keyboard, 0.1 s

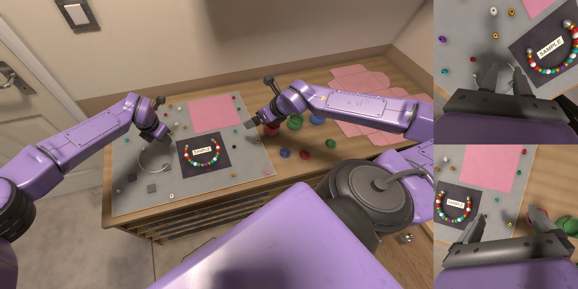R 148 562 463, -32 87 39, 77 0 64, 94. L -195 613 401, 11 98 18, 85 0 -52, 34. Base. Head -32 58. Camera 1504, 0 85 53, 100 0 0

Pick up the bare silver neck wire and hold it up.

L> a21 f3 w2 e1
